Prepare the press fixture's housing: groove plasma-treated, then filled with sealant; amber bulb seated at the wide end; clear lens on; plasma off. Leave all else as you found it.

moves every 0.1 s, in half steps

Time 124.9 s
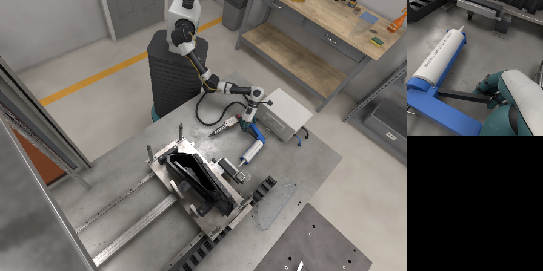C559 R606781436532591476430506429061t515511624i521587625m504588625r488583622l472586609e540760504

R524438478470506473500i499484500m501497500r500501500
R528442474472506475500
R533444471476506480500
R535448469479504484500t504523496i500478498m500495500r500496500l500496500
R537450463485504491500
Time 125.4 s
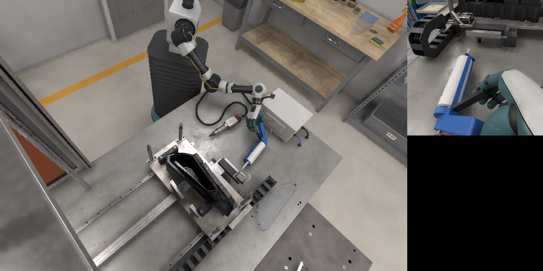C559 R614766428548575455428504431057t512513624i521588625m505582625r488583622l472584610e543757504

R540454461490502497500t506523497i499479498
R542458458494502501500
R542464460t508522497
R531472467494496499500
R516480479492486497500
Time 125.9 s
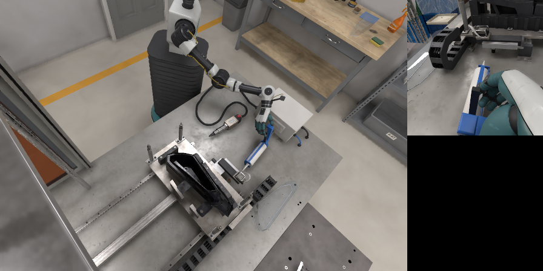C559 R624759418548573451428501431054t516514624i521588625m503578624r488580622l472582609e553743500

R490486495492474495500
R469488509494466495500t501522496i499479498
R458490516496460496500
R458492518496456498500
R460490517496456498500
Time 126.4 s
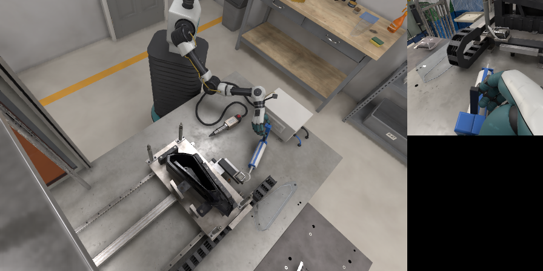C559 R619758419562570464449501414054t517514625i521588625m503578624r488580622l472582609e538757496

R463490515496456498500t500522496
R467490513498456498500
R467492509498456498500
R471490505498456498500
R472492503498456498500
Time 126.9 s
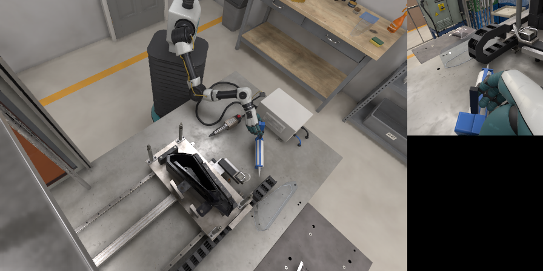C559 R612758422571569488482501402054t517514624i521588625m503578624r488580622l472582609e517762484

R476490500498456498500t499522496m502501501
R478492498498456498500
R482490494498456498500
R485492491498456498500
R487492487498456498500
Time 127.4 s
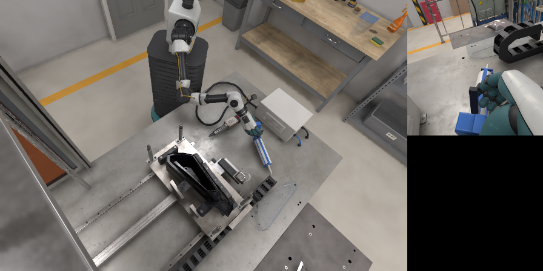C559 R608758422571569514518501402054t515514624i521588625m503578624r488580622l472582609e497753469

R490492481498456498500
R494492477498456500500
R496492476498458500500
R498494478496460500500
R498494480496466498500
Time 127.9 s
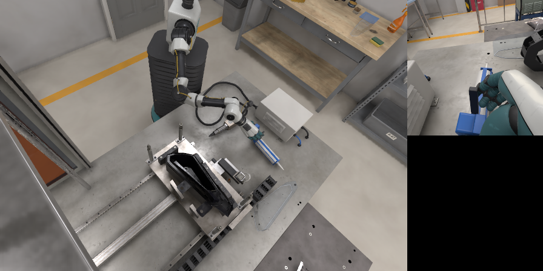C559 R607759418561569538551501414054t515514624i521588625m503578624r488580622l472582609e495742462

R497498488498476498500
R496502496498488498500
R498502502
hold
hold
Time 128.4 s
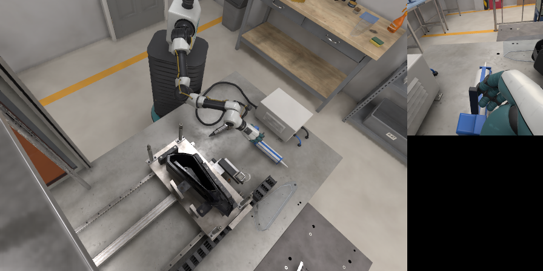C559 R606760416557570544560500420054t514514624i521588625m503579624r488580622l472582609e498741462

R498498504t502518497i498483499
Rt501507499i499494500m501500500
R498496504t500499500i500501500m500501500r500501500l500501500
Rt500498500i500502500m500503500r500503500l500503500
Rt501498500i500502500m500504500r500506500l500505500
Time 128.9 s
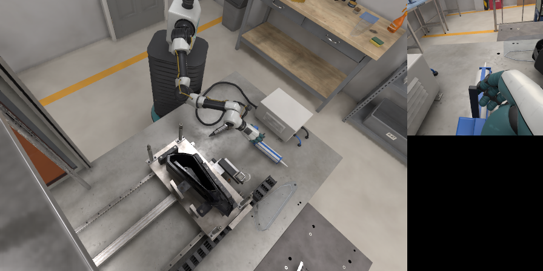C559 R607760416557569544560500420064t512509624i521593625m503581624r488581622l472584609e498741462

Rt503486500i500511500m500516501r500516500l500511498
Rt504476497i500525492m501522500r500527499l500517493
Rt503476496i500520493m501522499r500522498l501515493
Rt501488497i500505497m501514499
Rt500497499i500497501l499506497
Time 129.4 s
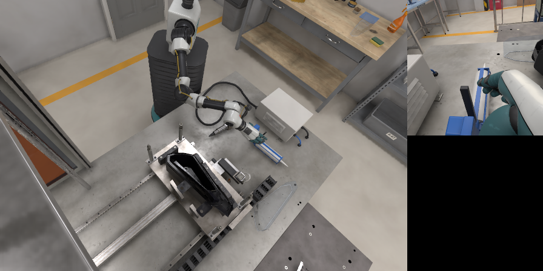C559 R606760416558569543560500420096t516484621i521612622m504607624r488609620l474600605e498741462

Rt499501500i500497501l499505497
hold
Rl499504498
hold
Ri500505498
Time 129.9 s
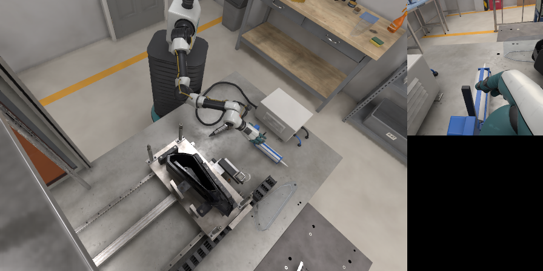C559 R607760416557569543560500420096t515485621i521605625m504609624r488609620l472605602e498741462

Rl499504498
R504494504498494502500t500493496i500512494m500508495r500508495l500509494
R513490509495480506500t499493496i500510494
R521488516498474504500t500494497i501509495l500505496
R519490516504476496500i501507496
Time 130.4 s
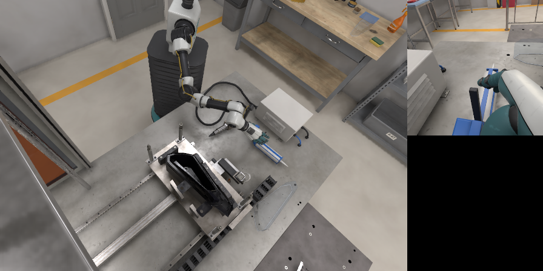C559 R609759418550571549569500428096t514478618i521613621m504617619r488617615l472613596e504741463

R509496513513486485500i501507496
R501498508522492476500i500506496
R497502506529498472500
R498504504531500473500i500504497
R499504506531502471500i500504497
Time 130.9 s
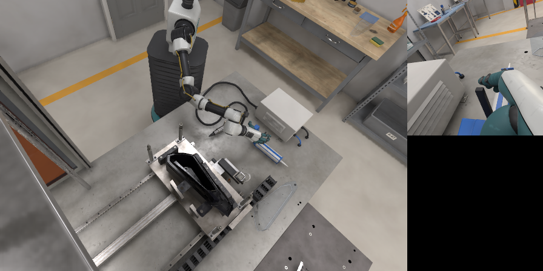C559 R610760420559549564573500432096t515477618i521615620m504617619r488617615l472613596e505739462

R501504508531502471500i500504497
R503504510531500471500i500504497
R503506510531500471500i500504497
R505504512531500471500i501504497
R505506514531500471500i501504497
